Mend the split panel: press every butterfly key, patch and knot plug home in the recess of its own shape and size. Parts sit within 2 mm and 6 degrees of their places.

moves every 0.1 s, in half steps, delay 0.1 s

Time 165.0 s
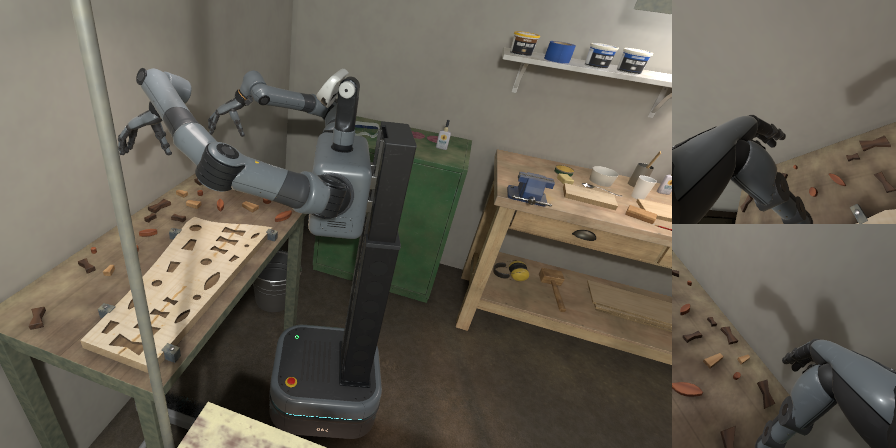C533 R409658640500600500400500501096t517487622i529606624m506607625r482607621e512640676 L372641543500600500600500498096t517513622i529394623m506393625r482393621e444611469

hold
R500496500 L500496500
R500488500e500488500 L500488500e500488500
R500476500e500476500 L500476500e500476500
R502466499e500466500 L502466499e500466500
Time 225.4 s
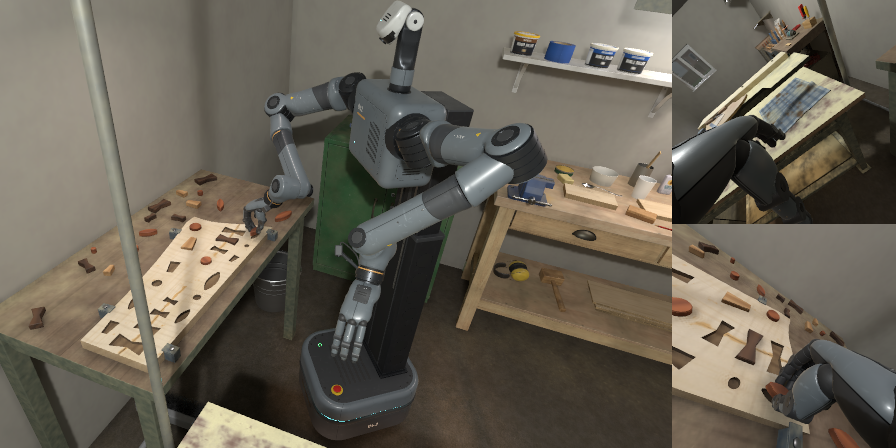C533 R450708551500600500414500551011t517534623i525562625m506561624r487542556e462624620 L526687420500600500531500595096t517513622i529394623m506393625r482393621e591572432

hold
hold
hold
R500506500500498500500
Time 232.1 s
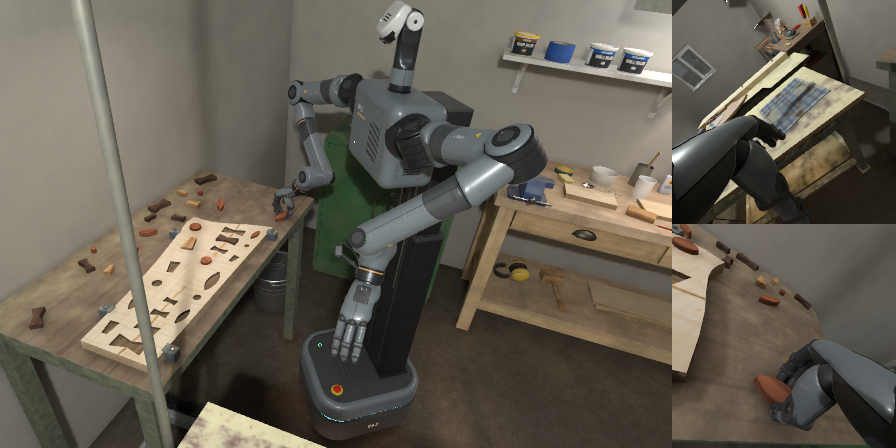C533 R470717595500600500423500564029t517524623i525568624m506569624r487540566e479618650 L526687420500600500531500595096t517513622i529394623m506393625r482393621e591572432

Rt501513497i499493498m500494498r500500497
Rr500500497
Rr500500497
Rr500500497
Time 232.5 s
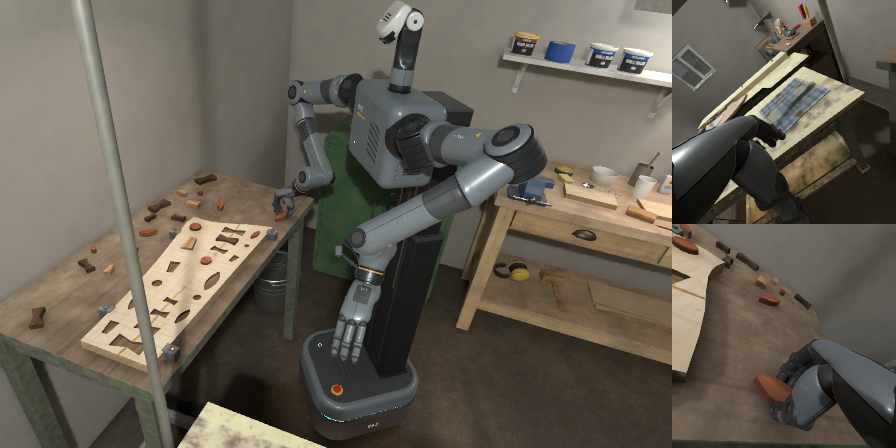C533 R470717595500600500423500564027t516525623i525568624m506568624r487540563e479618650 L526687420500600500531500595096t517513622i529394623m506393625r482393621e591572432

R500494500
R500468498r500501497
R497442492500498500500
R486440465500494500500
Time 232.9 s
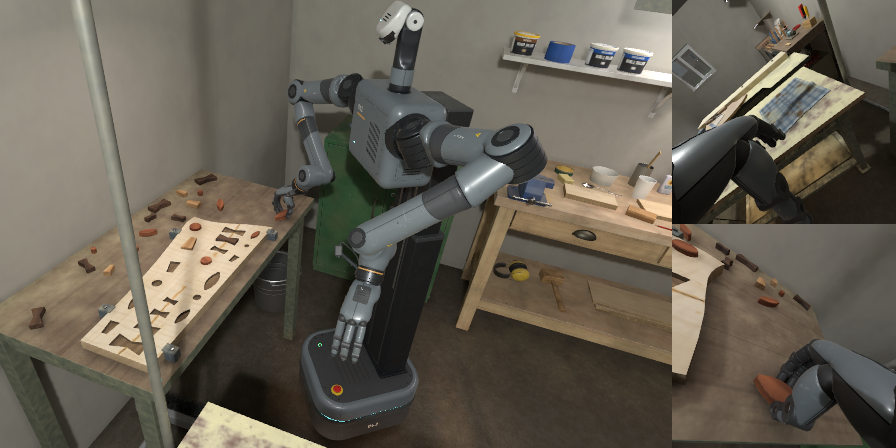C533 R470714595500600500423500564027t516525623i525568624m506568624r487540559e479616651 L526687420501600500531500595096t517513622i529394623m506393625r482393621e591572432

R473450434500490500500r500501498
R464470411500488500500e454518445
R461490403500490500500
R459498399500490500500
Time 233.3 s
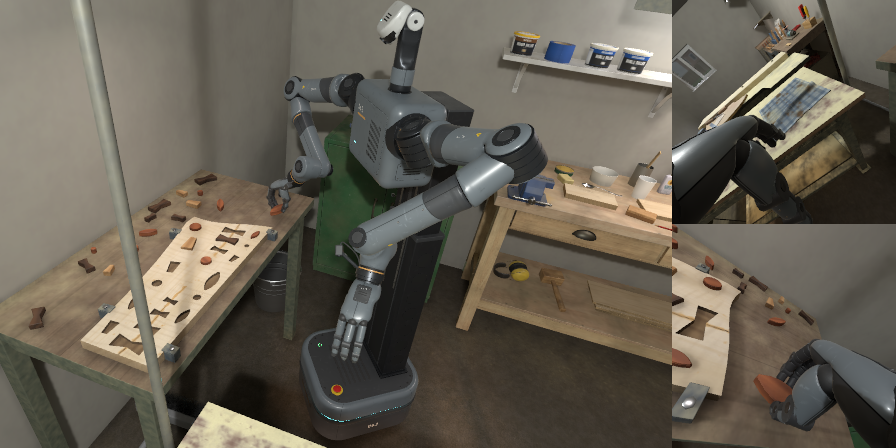C533 R466704582500600500419500558027t516525623i525568624m506568624r487542557e474616646 L526687420500600500531500595096t517513622i529394623m506393625r482393621e591572432

R459500401500488500500
R461500401500488500500e464522421
R461500401500488500500e468518419
R459500399500488500500e474516420
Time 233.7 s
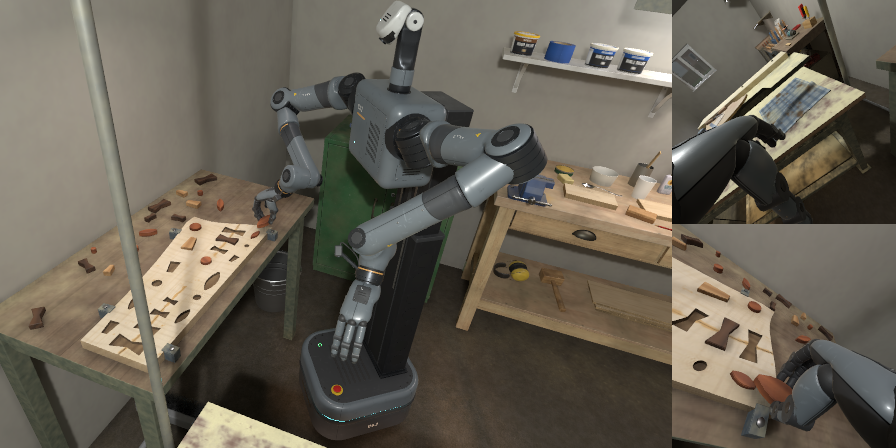C533 R457704560500600500414500551027t516525623i525568624m506568624r487542556e465622629 L526687420500600500531500595096t517513622i529394623m506393625r482393621e591572432

R459500399498488500500e480512422
R461498401498488500500e484508423
R461498401500486502500e488506421
R461498401500486502500e492504419
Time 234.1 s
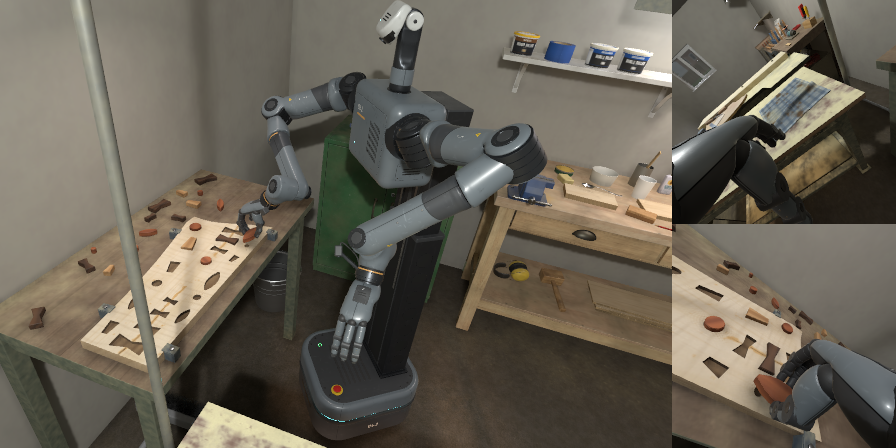C533 R448704537501600500410501544027t516525623i525568624m506568624r487542556e460625611 L526687419501600500531500595096t517513622i529394623m506393625r482393621e591572432

R461498401498488500500e496502419
R461500401498490500500e502500418
R459500401498490500500
R459498401498488502500
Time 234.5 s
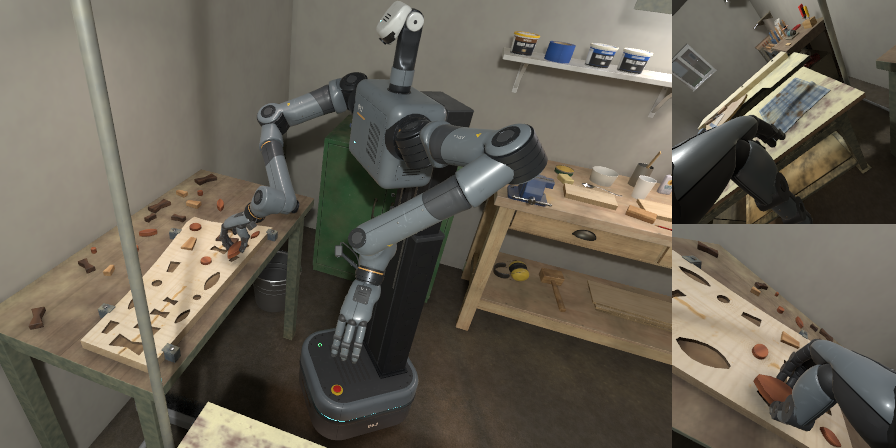C533 R439704515501600500406501535027t516525623i525568624m506568624r487542556e459626592 L526687420500600500531500595096t517513622i529394623m506393625r482393621e591572432

R461498403500488502500
R464500413500492502500
R471504428498492502500
R483516459e519498455
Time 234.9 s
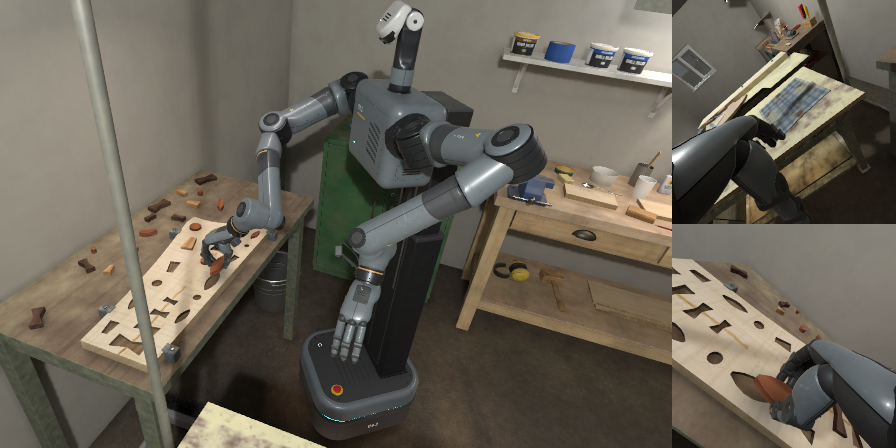C533 R431704494501600501404501528027t516525623i525568624m506568624r487542556e464626573 L526687420501600500531500595096t517513622i529394623m506393625r482393621e591572432

R493526487e513504481
R496518500
hold
R500500502
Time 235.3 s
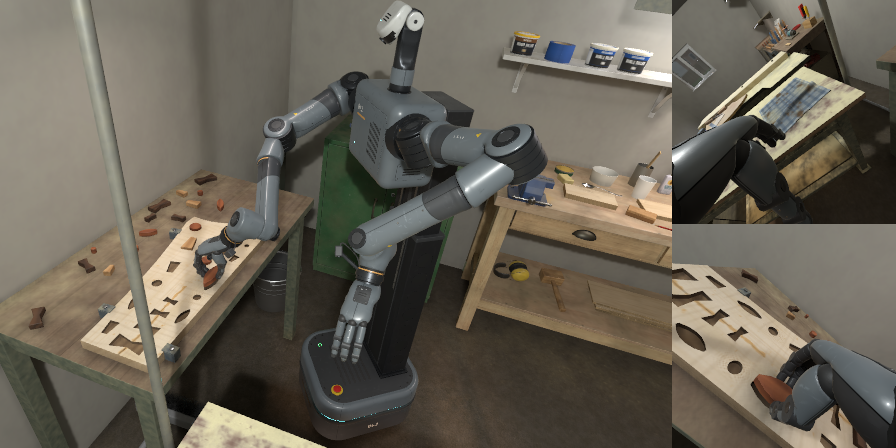C533 R428708488501600500403501526027t516525623i525568624m506568624r487542556e468627566 L526687419500600500531500595096t517513622i529394623m506393625r482393621e591572432

R502500502500498500500
hold
R500500500
hold
